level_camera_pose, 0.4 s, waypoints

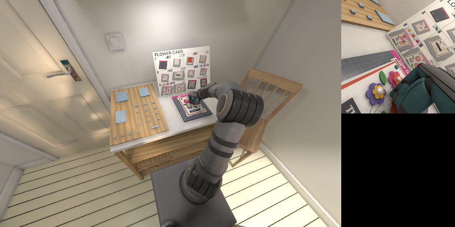R 140 552 560, -3 100 5, -56 -6 83, 0, tips 18 37 68, 15 39 104, 5 36 62. Base. Head -18 50. Camera 578, 0 77 64, 100 0 0
R535638390497600505444494583000t500500500i500500500m500500500 B500500500 E500500

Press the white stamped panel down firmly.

R535637390497600504444495583000t500501500i499503501 E501500
